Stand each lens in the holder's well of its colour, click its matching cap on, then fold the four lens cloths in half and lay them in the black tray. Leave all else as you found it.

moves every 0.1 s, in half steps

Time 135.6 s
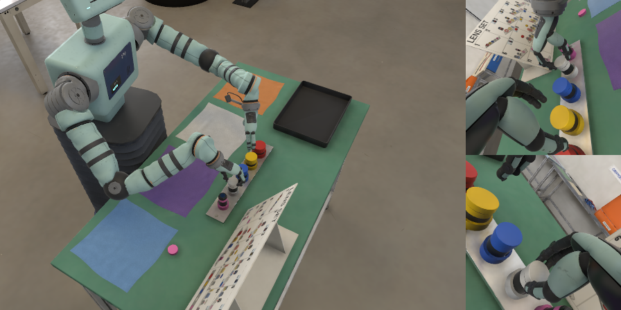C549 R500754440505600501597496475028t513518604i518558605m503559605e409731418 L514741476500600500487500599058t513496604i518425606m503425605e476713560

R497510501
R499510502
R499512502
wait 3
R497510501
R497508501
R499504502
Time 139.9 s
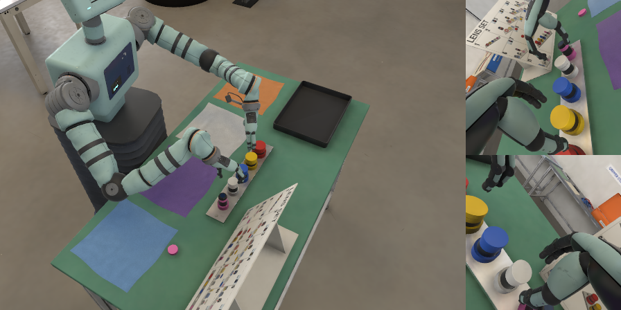C549 R497746436504600502596497473054t513506605i518572606m504573605e408728415 L514741476500600500487500599058t513496604i518425606m503425605e476713560

R455490451499510502500m500499500
R449496444499512502500
R445500440498510504500
R445500440498510504500
R445500440498512504500t500505500i500498500m500499500
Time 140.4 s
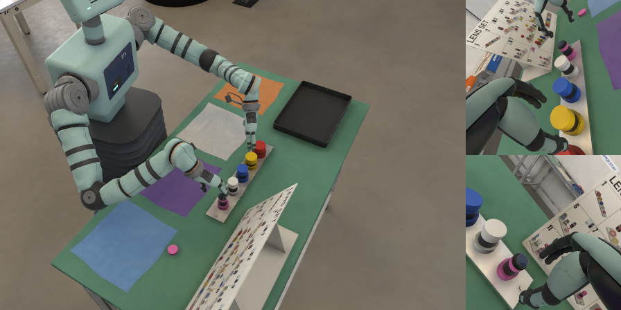C549 R483745419502600500593498464054t513506605i518572606m504572605e395728406 L514741476500600500487500599058t513496604i518425606m503425605e476713560

R447500441498512504500t500501500i500499500
R446500442501510503500
R447504443501508503500
R450508447499506502500
R453514450499504502500
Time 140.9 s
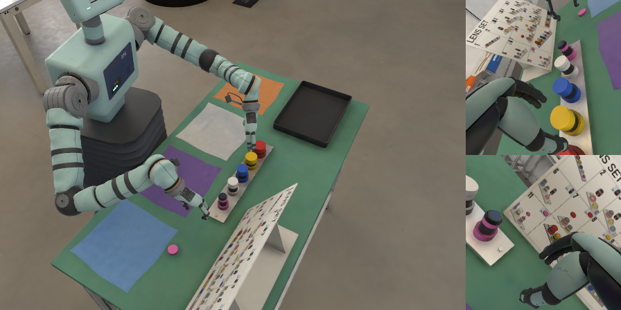C549 R469748403501600501590500457051t513507605i518571606m504571605e379725400 L514741476500600500487500599058t513496604i518425606m503425605e476713560

R457518452
R457522455e453504501
R457524455
R457524455
R458524458
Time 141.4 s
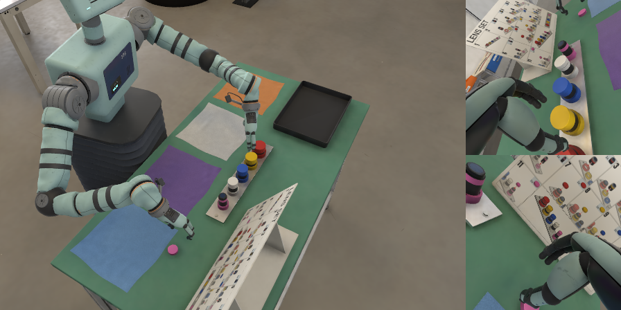C549 R458755389500600501590500456051t513507605i518571606m504571605e365724399 L514741476500600500487500599058t513496604i518425606m503425605e476713560

R461524461
R468524469
R477522478498502499500
R487520489
R495518497
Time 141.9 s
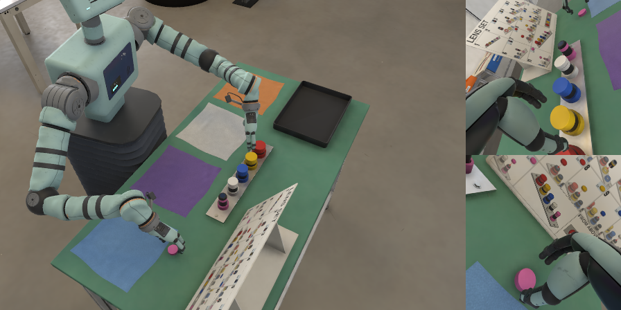C549 R452762382501600500590500456051t513507605i518571606m504571605e357725401 L514741476500600500487500599058t513496604i518425606m503425605e476713560

R499512502
R499506502
R498500504
hold
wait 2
R499498502t500502500i500499500m500499500
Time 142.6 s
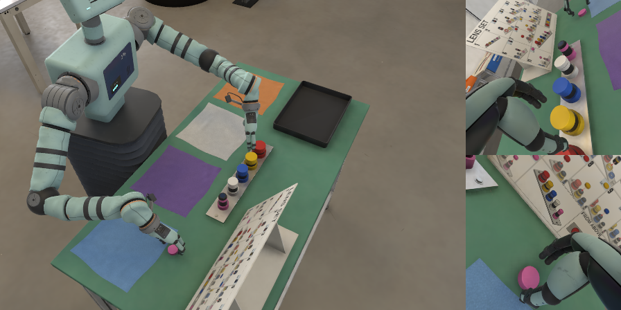C549 R452764382500600500590500456051t513507605i518571606m504571605e357726401 L514741476500600500487500599058t513496604i518425606m503425605e476713560

R499500502t500507500i500496500m500498500
R498502504t500501500i500501500m499500500
R498504504t500509500i500494500m500496500
R499506502t500501500i500498500m500498500
R499508502t500504500
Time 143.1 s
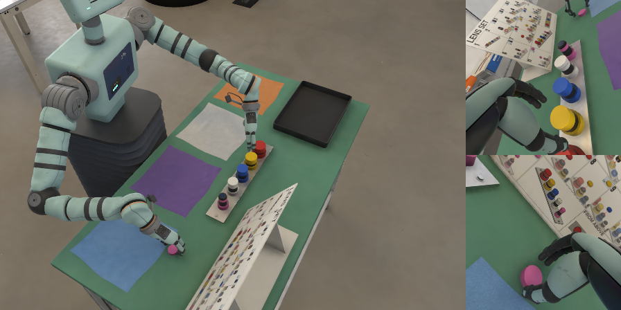C549 R452766382500600500590500456041t513514605i518567606m504568605e357727402 L514741476500600500487500599058t513496604i518425606m503425605e476713560

R499510502t500512498i500492499m500495499
R497508501t500499500i500499500m500497500
R498504504
R498502504
Rt500497500
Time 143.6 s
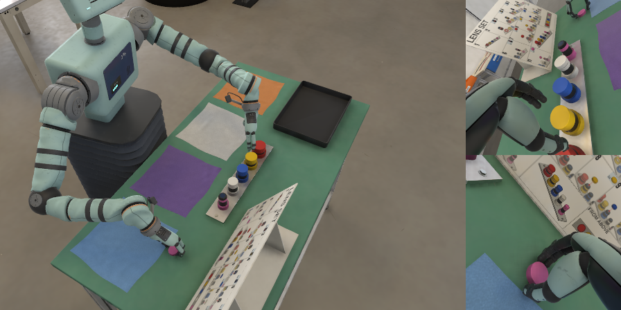C549 R452768382500600500590500456039t513514605i518565606m504565605e357728403 L514741476500600500487500599058t513496604i518425606m503425605e476713560

hold
Rt500502500i500496500m500497500
Rt500505500i500494500m500495500
hold
Rt500505500i500494500m500495500
Rt500504500i500494500m500495500
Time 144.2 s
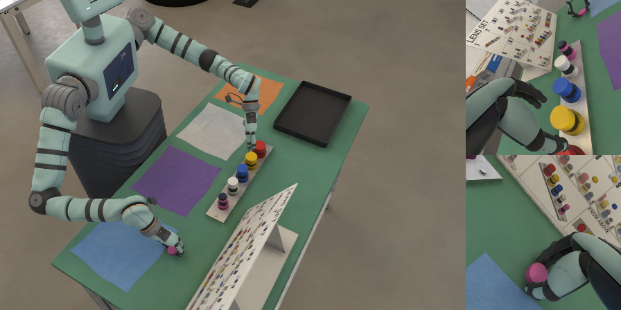C549 R452769382500600500590500456030t513518605i518560606m504561605e357728403 L514741476500600500487500599058t513496604i518425606m503425605e476713560

Rt500499500i500496500m500495500
Rt500506499i500495499m500499500
Rt501518495i500489496m500496498
Rt502529490i499483494m500493497
Rt503530489i499483493m500491496
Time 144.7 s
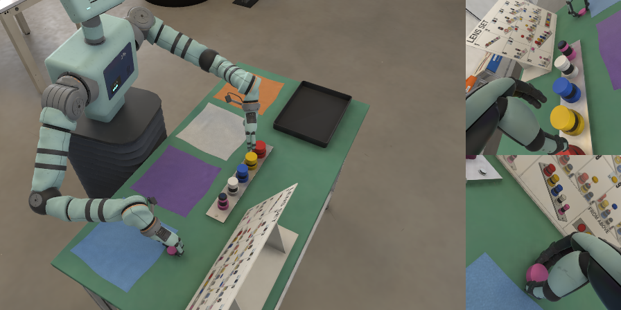C549 R452769382500600500590500456025t513520604i518556605m503559605e357728403 L514741476500600500487500599058t513496604i518425606m503425605e476713560

Rt503529489i499482493m500490496
Rt503528490m501489496
hold
Ri499482494
hold
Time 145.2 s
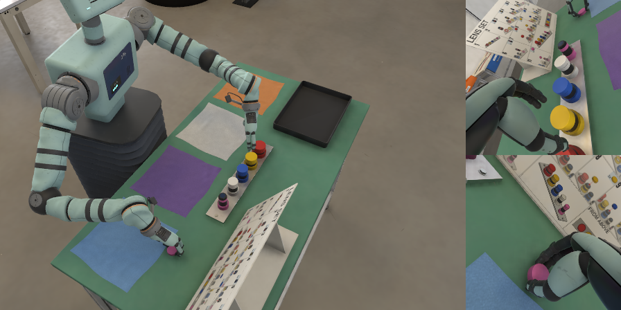C549 R452769382500600500590500456024t513521604i518555605m504558605e357728403 L514741476500600500487500599058t513496604i518425606m503425605e476713560

hold
R499494502
R499488502
R499480502
R498474504
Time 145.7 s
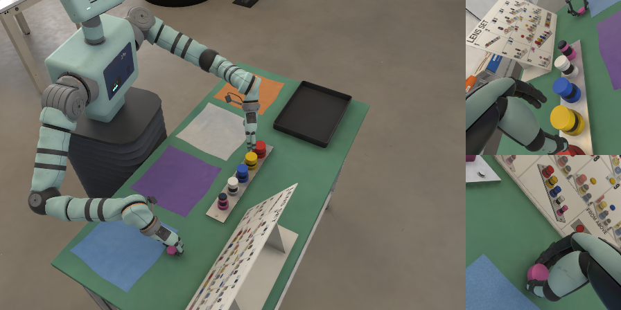C549 R452767382500600500590500456024t513521604i518555605m504558605e357727402 L514741476500600500487500599058t513496604i518425606m503425605e476713560

R502466505
R505460509
R511454514
R516450521
R524448527e533490487
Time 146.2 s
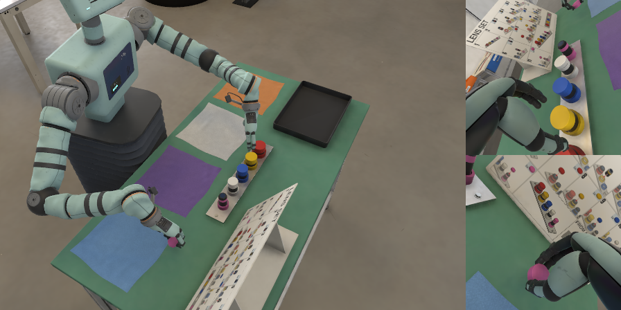C549 R454758384501600500590500456024t513521604i518555605m504558605e360723399 L514741476500600500486500599058t513496604i518425606m503425605e476713560

R527446531e539490488
R532452535500498500500e543490490
R536460540
R542472547500496500500
R547484554500494500500
